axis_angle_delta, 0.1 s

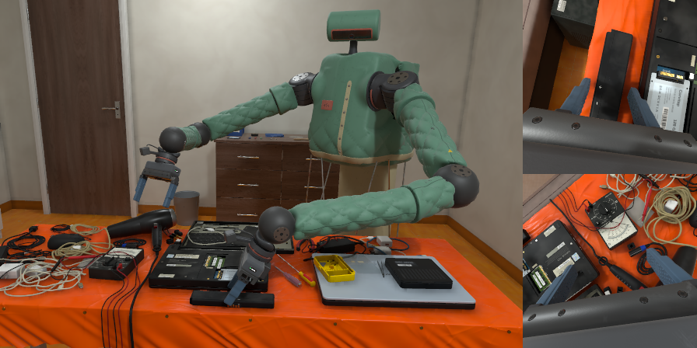R 945 -98 171, 49 18 -85, 35 -94 0, 110. L 939 299 30, 36 -36 -86, -71 -71 0, 60. Camera 1463 961 530, -66 -71 -23, -74 68 2

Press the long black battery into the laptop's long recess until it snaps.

right position: 0.0 0.0 0.0; rotation: -0.29 0.96 -0.06 0.1
left position: 0.0 0.1 0.0; gripper: 3.3
